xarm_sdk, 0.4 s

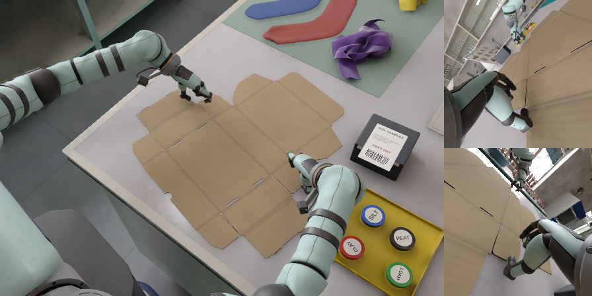R 613 -184 14, 7 20 -98, 36 91 21, 28, tips 13 11 91, 13 67 92, 5 37 63. L 613 170 15, 8 -20 -98, -36 91 -21, 29, tips 13 -11 91, 13 -68 91, 5 -36 62. Base. Camera 140 -480 924, 37 44 -82, 71 -70 -6
right.set_servo_cartesian([613.3, -184.4, 14.5, 167.9, -0.3, 158.3])
right.set_gripper_position(299)
right.move_thumb(13.0, 11.2, 90.6)
right.move_index(12.9, 67.4, 91.6)
right.move_middle(5.1, 36.9, 62.5)
left.set_servo_cartesian([613.2, 170.1, 15.1, -167.6, 0.0, -158.4])
left.set_gripper_position(303)
left.move_thumb(13.0, -10.8, 90.7)
left.move_index(13.3, -67.9, 91.0)
left.move_middle(5.1, -36.2, 62.5)
base.move(0.0, 0.0, 0.0)

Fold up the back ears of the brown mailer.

right.set_servo_cartesian([613.3, -189.0, 13.4, 168.0, -0.3, 153.1])
right.set_gripper_position(300)
right.move_thumb(13.1, 11.3, 90.6)
right.move_index(13.0, 67.7, 91.7)
right.move_middle(5.8, 36.9, 62.6)
left.set_servo_cartesian([640.9, 170.4, 15.0, -168.4, 0.0, -148.2])
left.move_thumb(13.1, -10.8, 90.7)
left.move_index(13.2, -67.2, 91.3)
left.move_middle(5.8, -36.2, 62.6)
base.move(0.1, 0.1, 0.0)
